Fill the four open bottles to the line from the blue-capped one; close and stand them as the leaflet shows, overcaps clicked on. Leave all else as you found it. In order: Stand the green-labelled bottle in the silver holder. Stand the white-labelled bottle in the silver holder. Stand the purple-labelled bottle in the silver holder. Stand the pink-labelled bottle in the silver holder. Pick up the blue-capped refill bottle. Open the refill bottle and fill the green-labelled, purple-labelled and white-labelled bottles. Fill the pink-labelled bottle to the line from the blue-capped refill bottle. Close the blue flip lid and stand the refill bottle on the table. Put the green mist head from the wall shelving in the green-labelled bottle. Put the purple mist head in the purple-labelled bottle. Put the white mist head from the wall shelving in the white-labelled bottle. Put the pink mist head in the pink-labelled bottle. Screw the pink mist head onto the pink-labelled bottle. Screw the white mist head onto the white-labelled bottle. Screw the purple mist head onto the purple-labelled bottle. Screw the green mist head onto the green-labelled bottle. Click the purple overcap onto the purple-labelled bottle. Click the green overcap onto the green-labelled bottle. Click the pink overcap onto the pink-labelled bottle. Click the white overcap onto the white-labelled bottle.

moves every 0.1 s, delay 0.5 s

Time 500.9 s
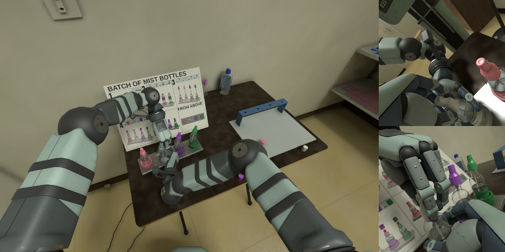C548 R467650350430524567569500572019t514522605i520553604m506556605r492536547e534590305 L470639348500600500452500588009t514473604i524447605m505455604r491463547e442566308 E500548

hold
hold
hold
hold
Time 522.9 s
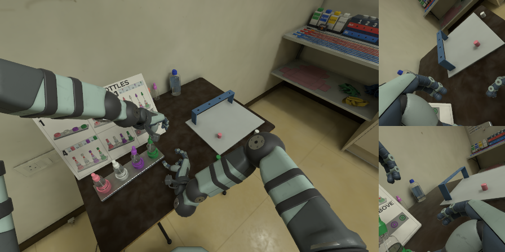C548 R479645340430524567569500572056t512505604i520573605m505574605r492534555e543586308 L470618348500600500455500411053t513493605i520428605m505428605r491466555e433519284 E500548

R475500489500495500500 L473499491500492500500
R462500484500493500500 L461499487500488500500
R457500483500492500500 L456500485500485500500
R462500484500493500500 L457505485500483500500
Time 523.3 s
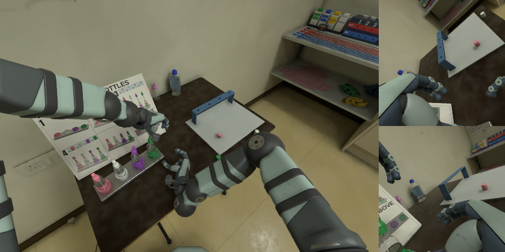C548 R479645340430524567569500572056t512505604i520573605m505574605r492534555e543586308 L470618348500600500455500411053t513493605i520428605m505428605r491466555e433519283 E500548

R471500487500494500500 L461511487500483501500
R485499493 L475521492500483501500
R496499498 L489527496500484500500
L498518498500490500500
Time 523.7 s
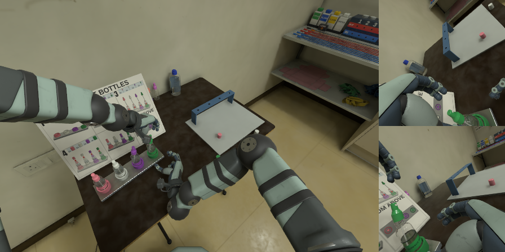C548 R469645336426524562564500577056t512505604i520573605m505574605r492534555e537587307 L460618345500600500465500406053t513493605i520428605m505428605r491466555e428517280 E500548

hold
L501499498
hold
hold
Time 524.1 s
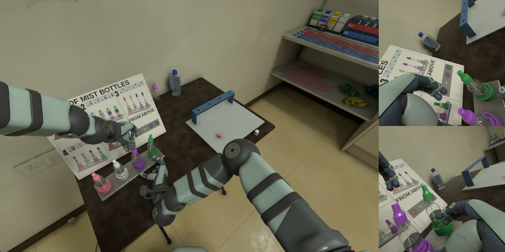C548 R456645331421524556558500582056t512505604i520573605m505574605r492534555e529588305 L444625340500600500493500400053t513493605i520428605m505428605r491466555e425519281 E500548

hold
L502500500
hold
hold
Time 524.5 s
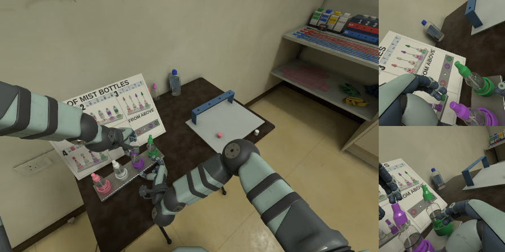C548 R456645331421524556558500582056t512505604i520573605m505574605r492534555e529588304 L443628340500600500499500400053t513493605i520428605m505428605r491466555e426519282 E500548

hold
hold
hold
hold
